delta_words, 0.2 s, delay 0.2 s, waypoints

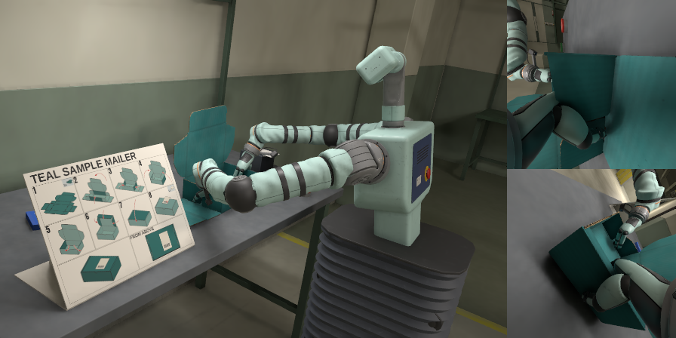R 34 636 1708, -12 97 19, -50 10 -86, 4, tips 13 34 102, 18 51 104, 3 51 105. L -102 645 1516, -52 77 37, -61 -3 -79, 0, tips 15 -23 103, 17 -33 102, 4 -33 102. Base. Camera 1441, 4 32 95, 99 -14 0

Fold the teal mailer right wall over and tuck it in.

R up 1 tipnear 6 tipleft 4 close 4t503522489i499487495m500491497 L down 2 tipaway 0t500479493i498511493m501503498 B500500500
